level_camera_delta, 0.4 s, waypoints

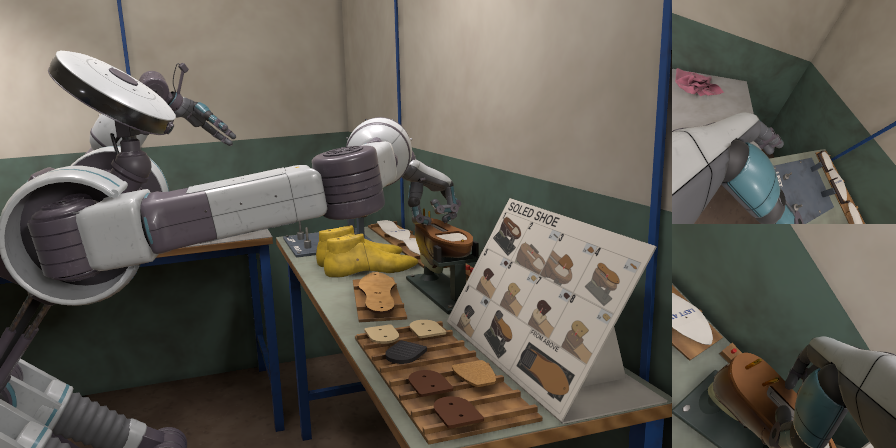R 234 362 1462, 10 95 -30, 96 -1 28, 16, tips 24 33 134, 26 83 135, 9 55 92. L -351 136 1897, 80 58 -15, 5 -31 -95, 119, tips 21 14 152, 30 -130 154, 6 -130 154. Base. Camera 531, -1 23 97, 100 6 0

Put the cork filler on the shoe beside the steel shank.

R500472500500500500499t500500500i500500500m500500499 L500500500 B500500500
